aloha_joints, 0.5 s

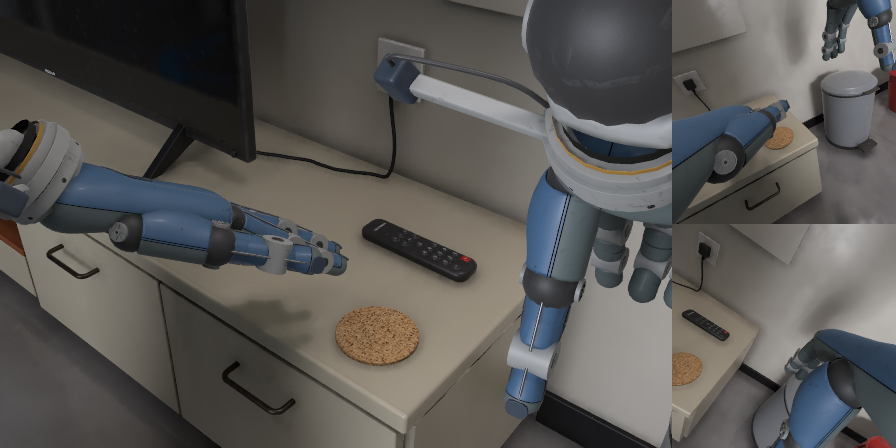R joints 111 17 -3 95 -19 22 2, 721 -412 198, 0 0 -100, 100 0 0, 154, tips 26 -17 196, 37 167 199, 7 168 200, -22 168 194. L joints 91 -10 26 93 10 42 -12, 580 -118 94, -3 -30 -95, -99 17 -3, 44, tips 93 -165 119, 46 -224 160, 8 -245 163, -31 -231 155. Torso joints 116. Camera 265 -539 575, 64 54 -55, 65 -76 0
[1.585, -0.182, 0.447, 1.619, 0.172, 0.730, -0.208, 0.29, 0.093, -0.165, 0.119, 0.046, -0.224, 0.160, 0.008, -0.245, 0.163, -0.031, -0.231, 0.155, 1.940, 0.292, -0.044, 1.662, -0.334, 0.380, 0.042, 1.00, 0.026, -0.017, 0.196, 0.037, 0.167, 0.199, 0.007, 0.168, 0.200, -0.022, 0.168, 0.194, 0.116]

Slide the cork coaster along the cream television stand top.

[1.632, -0.147, 0.460, 1.748, 0.158, 0.777, -0.204, 0.28, 0.093, -0.165, 0.119, 0.047, -0.228, 0.155, 0.008, -0.245, 0.163, -0.031, -0.231, 0.155, 1.939, 0.292, -0.045, 1.662, -0.332, 0.384, 0.042, 1.00, 0.026, -0.017, 0.196, 0.037, 0.167, 0.199, 0.007, 0.168, 0.200, -0.022, 0.168, 0.194, 0.116]
